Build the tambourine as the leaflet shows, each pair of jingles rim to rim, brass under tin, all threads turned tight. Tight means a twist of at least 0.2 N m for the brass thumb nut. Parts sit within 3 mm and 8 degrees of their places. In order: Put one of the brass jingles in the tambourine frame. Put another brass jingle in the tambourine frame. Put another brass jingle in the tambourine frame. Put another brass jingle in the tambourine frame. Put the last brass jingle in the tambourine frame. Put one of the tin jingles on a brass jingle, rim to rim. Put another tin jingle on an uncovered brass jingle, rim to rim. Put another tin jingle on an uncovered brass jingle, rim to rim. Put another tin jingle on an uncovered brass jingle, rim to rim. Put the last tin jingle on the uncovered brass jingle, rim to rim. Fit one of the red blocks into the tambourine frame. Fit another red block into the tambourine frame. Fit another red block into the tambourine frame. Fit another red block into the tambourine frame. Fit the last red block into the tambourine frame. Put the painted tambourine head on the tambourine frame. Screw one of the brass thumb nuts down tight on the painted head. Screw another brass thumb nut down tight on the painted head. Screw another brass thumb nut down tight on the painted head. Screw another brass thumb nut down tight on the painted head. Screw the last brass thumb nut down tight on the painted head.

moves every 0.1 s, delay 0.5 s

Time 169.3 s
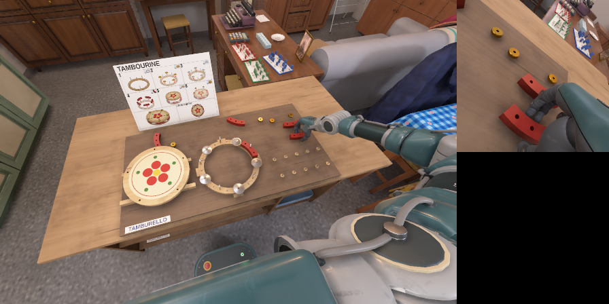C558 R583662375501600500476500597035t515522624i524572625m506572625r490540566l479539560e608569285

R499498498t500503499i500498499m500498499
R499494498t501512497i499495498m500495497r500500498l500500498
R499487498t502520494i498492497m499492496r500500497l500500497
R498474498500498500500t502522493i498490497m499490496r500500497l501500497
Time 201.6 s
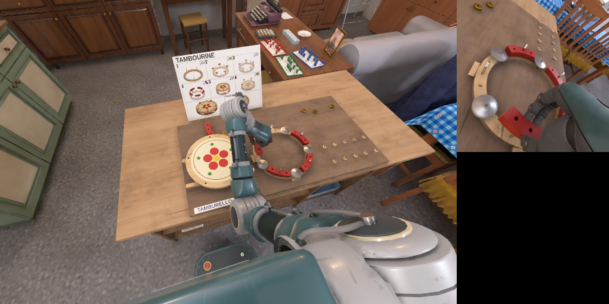C558 R528646352501600499600499498018t514531624i524564625m506565625r490543555l478542551e513627275

hold
hold
R499500498501500500500
R500501498501500499500
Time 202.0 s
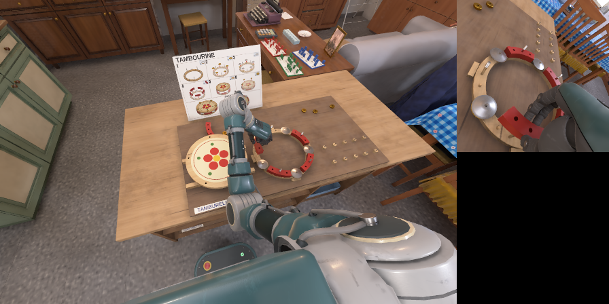C558 R529644353503600495600497498018t514531624i524564625m506565625r490543555l478542551e510625277

R500502498e505502499
R500502499e506501501
R499503499e505501500
R499504499e503501500
R499505499e504502499
R499505499e505502500
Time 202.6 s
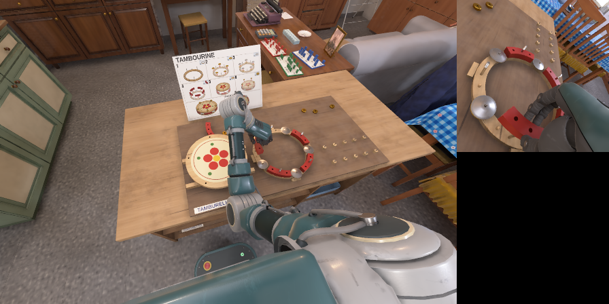C558 R529645352503600496600496498018t514531624i524564625m506565625r490543555l478542551e511626276

hold
hold
hold
R500502499
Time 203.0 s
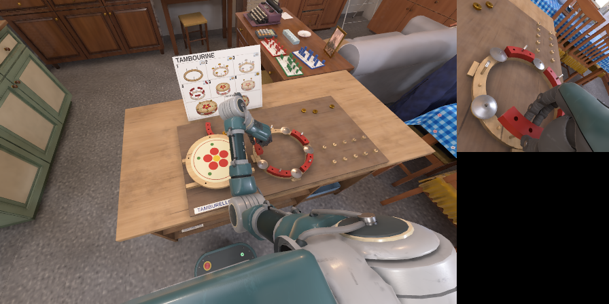C558 R529646352504600496600496498018t514531624i524564625m506565625r490543555l478542551e512626276

R500504499
R500506498e505502499
R499505498501500500500e507502500
hold
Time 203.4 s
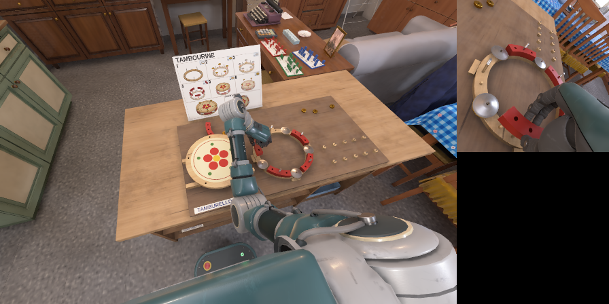C558 R529648353504600496600496498018t514531624i524564625m506565625r490543555l478542551e513627276

R499501499
hold
hold
hold
